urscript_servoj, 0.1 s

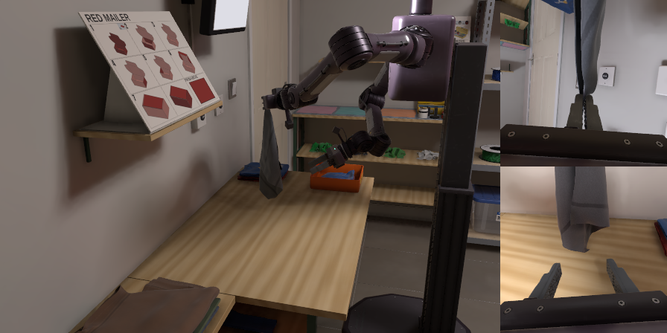R joints 30 17 -111 95 73 -48 30, 394 55 951, 85 24 -47, 27 -96 0, 69. L joints 103 63 -134 116 17 0 -98, 555 94 1197, 61 -75 -26, 78 63 0, 3. Torso joints 905. Base. Camera 88 1701 1512, 30 -90 -32, -95 -31 -2
servoj([0.5204, 0.3008, -1.9369, 1.6536, 1.2662, -0.8379, 0.5285]) # right
rq_move(96) # right
servoj([1.7987, 1.0953, -2.3458, 2.0209, 0.3025, 0.0083, -1.7185]) # left
rq_move(248) # left
set_torso([0.905])
set_base([0.000, 0.000, 0.0000])

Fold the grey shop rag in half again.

servoj([0.5170, 0.2989, -1.9378, 1.6402, 1.2585, -0.8322, 0.5417]) # right
servoj([1.7333, 1.1091, -2.2608, 1.9677, 0.2510, 0.1345, -1.7441]) # left
rq_move(254) # left
set_torso([0.909])
set_base([0.000, 0.000, -0.0001])
